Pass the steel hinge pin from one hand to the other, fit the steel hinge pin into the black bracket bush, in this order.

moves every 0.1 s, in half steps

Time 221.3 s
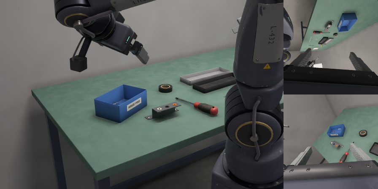C522 R580551517410543494514542589110e660494454 L488545424527557578416474547110e547492368

hold
L501502502
L501504507500502503460
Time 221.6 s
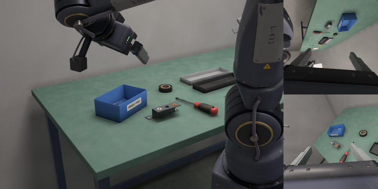C522 R580551517410543494514542589110e660494454 L488546424527557578416474547110e547492368

L499514524497510510460
R502498499 L498528545494518518460
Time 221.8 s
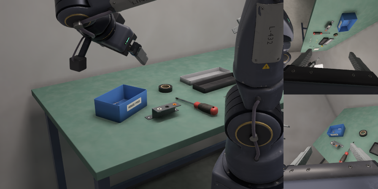C522 R580551517410543494514542590110e660494454 L488547426527558577418472550099e546492368

L493542569491524527460
L492550583491528533462
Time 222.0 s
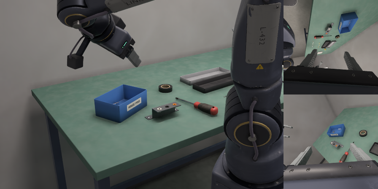C522 R580551517410543494514542590110e661494454 L487551433528563572426466558070e542492369

L491556591489532537500
L490560597488534540500
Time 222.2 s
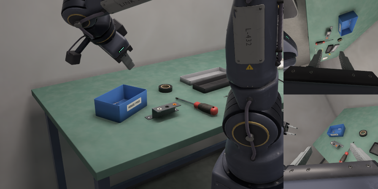C522 R580551517410543494514542590110e661494454 L486558443528570566439460568047e536493370

L489558596490532539500
L489558596490534539500
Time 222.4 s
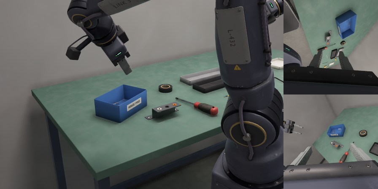C522 R580551517410543494515542590110e661494454 L485564454525576560454455577047e529494374

L488556594490532539500
L487556597490532539500
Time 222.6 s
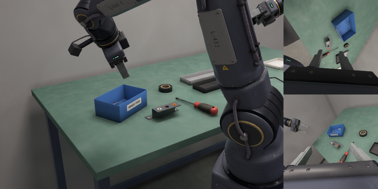C522 R580551517410543494515542590110e661494454 L483571464521582553471453583047e521496380

L486554595490532539500
L487556597488534540500
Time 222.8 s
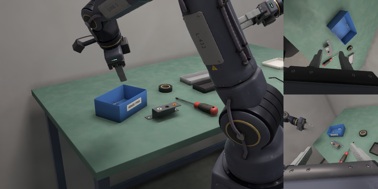C522 R580551517410543494515542590110e661494454 L482575472518585549484453587047e515498388

L486554595488534540500
L486554595490532539500
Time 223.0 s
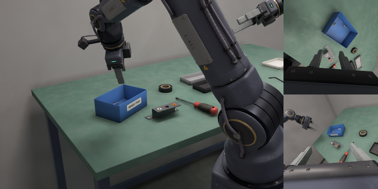C522 R580551517410543494515542589110e661494454 L481583486509590542507457590047e510501397

L485556596490532539500
L483556598490534539500
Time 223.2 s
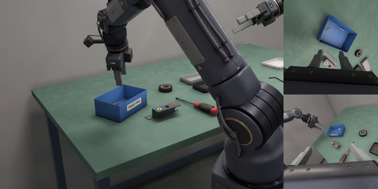C522 R580551517410543494515542589110e661494454 L479589496501593538523463590047e508504408

L483560598490534539500
L481564595490530539500
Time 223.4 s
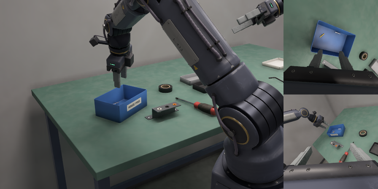C522 R580551517410543494515542589110e661494454 L477596507493594535540471587047e507509419

L482564586491526533500
L484558566494520525500
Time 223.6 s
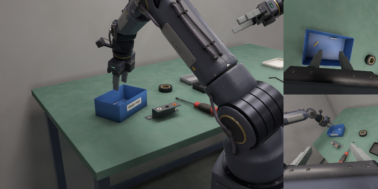C522 R580551517410543494515542589110e661494454 L476603517485594532552480583047e508515431

L487542541497512515500
L492522519499506508500
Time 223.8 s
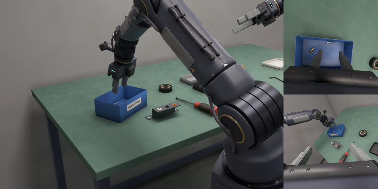C522 R580551517410543494515542589110e661494454 L474608522482593532557484581047e508519436

L497510505
hold
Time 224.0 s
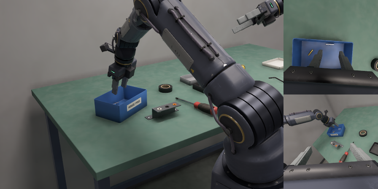C522 R580551517410543494514542589110e661494454 L474609523480593532558485580047e508520438

L498500497
hold
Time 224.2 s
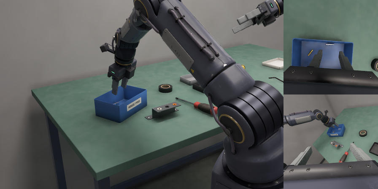C522 R580551517410543494514542589110e661494454 L474609523480593532558485580047e508520438

hold
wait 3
L500496497
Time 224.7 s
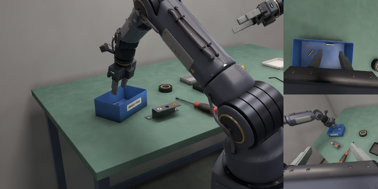C522 R580551517410543494514542589110e661494454 L474610523480593532558485580047e508520438

L502496496
hold
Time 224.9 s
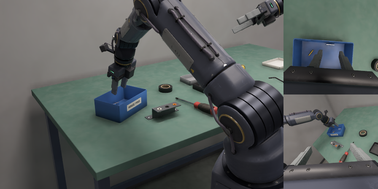C522 R580551517410543494514542589110e661494454 L474609523480593532558485580047e508520437

L500498497
hold
hold
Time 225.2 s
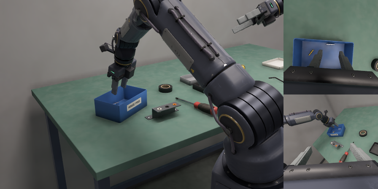C522 R580551517410543494514542589110e661494454 L474609523480593532558485580047e508520437

L500502500
L500506500497500500500
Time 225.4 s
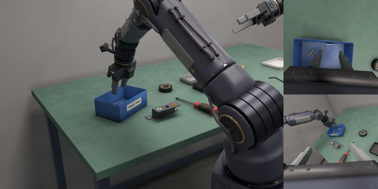C522 R580551517410543494514542589110e661494454 L474610523480593532558485580047e508520438

L497516502492500496500
L495532507484498492500
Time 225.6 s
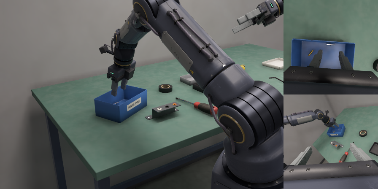C522 R580551517410543494514542589110e661494454 L473612523482594527557487581047e507522439

L492544509480498491500
L492548512480498491500
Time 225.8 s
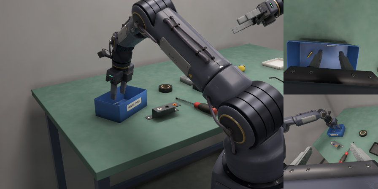C522 R580551517410543494515542589110e661494454 L472617525485597519556492582047e506528444

L492548512480498491500
L494546512480498491500
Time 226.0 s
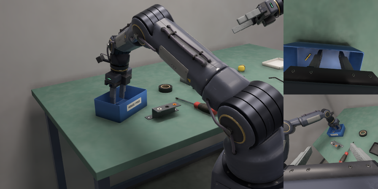C522 R580551517410543494515542589110e661494454 L471623526489599512556497583047e506536450

L495534507484500492500
L498518501491500495500
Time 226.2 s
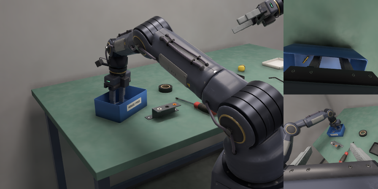C522 R580551517410543494515542589110e661494454 L471626527492599506556500583047e506544454

L500506500
hold
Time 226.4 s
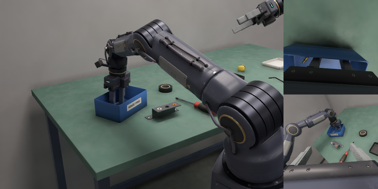C522 R580551517410543494514542589110e661494454 L471627527492600505555500583047e506547455

hold
L500498497500500500482
hold
